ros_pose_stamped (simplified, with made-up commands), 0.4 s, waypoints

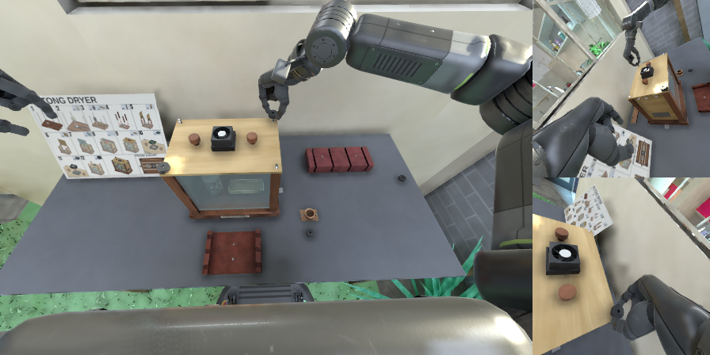R 512 -33 286, 0 0 -100, 71 71 0, 11, tips 15 28 124, 16 63 125, 7 45 62, -10 43 56, -22 41 51. L 387 425 373, 12 -17 -98, -56 81 -20, 24, tips 16 -20 124, 15 -74 126, 7 -43 74, -10 -40 66, -21 -39 60. Base. Head -2 54. Camera 90 0 615, 55 -2 -84, -3 -100 0
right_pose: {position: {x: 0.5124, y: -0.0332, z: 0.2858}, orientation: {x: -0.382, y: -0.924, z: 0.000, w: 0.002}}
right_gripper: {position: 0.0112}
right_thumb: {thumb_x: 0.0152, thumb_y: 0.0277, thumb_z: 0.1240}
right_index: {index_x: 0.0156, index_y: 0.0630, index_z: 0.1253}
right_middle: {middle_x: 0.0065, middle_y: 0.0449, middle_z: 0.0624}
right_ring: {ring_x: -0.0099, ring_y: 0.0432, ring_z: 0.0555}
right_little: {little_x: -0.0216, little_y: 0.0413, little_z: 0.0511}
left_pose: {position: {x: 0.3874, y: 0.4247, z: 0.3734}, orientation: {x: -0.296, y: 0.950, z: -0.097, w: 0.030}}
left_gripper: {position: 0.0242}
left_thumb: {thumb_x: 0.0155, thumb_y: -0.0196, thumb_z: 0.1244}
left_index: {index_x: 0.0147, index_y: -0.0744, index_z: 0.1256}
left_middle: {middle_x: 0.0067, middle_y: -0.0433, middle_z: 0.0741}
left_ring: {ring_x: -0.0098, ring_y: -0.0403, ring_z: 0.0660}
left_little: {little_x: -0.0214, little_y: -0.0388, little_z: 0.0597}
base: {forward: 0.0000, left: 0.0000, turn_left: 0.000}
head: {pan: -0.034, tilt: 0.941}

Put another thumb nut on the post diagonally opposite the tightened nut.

right_pose: {position: {x: 0.5124, y: -0.0332, z: 0.2758}, orientation: {x: -0.381, y: -0.924, z: -0.001, w: 0.002}}
right_gripper: {position: 0.0000}
right_thumb: {thumb_x: 0.0160, thumb_y: 0.0351, thumb_z: 0.1226}
right_index: {index_x: 0.0165, index_y: 0.0560, index_z: 0.1230}
right_ring: {ring_x: -0.0100, ring_y: 0.0435, ring_z: 0.0553}
right_little: {little_x: -0.0211, little_y: 0.0408, little_z: 0.0512}
left_pose: {position: {x: 0.3872, y: 0.4242, z: 0.3734}, orientation: {x: -0.294, y: 0.950, z: -0.097, w: 0.031}}
left_gripper: {position: 0.0243}
left_thumb: {thumb_x: 0.0153, thumb_y: -0.0194, thumb_z: 0.1244}
left_index: {index_x: 0.0147, index_y: -0.0741, index_z: 0.1257}
left_middle: {middle_x: 0.0067, middle_y: -0.0434, middle_z: 0.0743}
left_little: {little_x: -0.0210, little_y: -0.0393, little_z: 0.0594}
base: {forward: -0.0001, left: 0.0000, turn_left: 0.000}
head: {pan: -0.035, tilt: 0.941}
